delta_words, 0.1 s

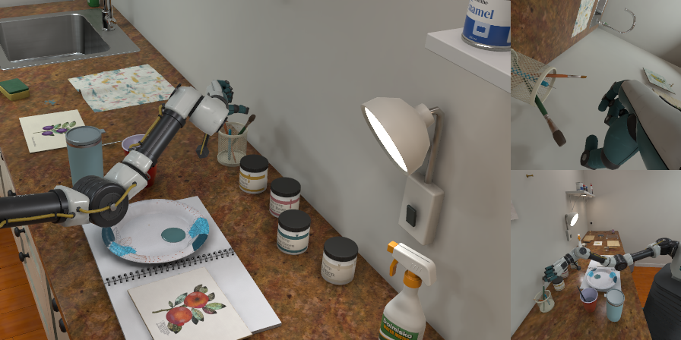R -14 759 1566, 69 27 67, -69 -4 72, 25, tips 16 19 106, 16 74 108, 6 44 74, -10 40 66, -21 40 59. Camera 959, 2 52 85, 100 -4 0

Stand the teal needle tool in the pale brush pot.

R right 14 up 21 near 19 tipaway 0 close 1t500500500i500500500m500500499r500500500l500499501
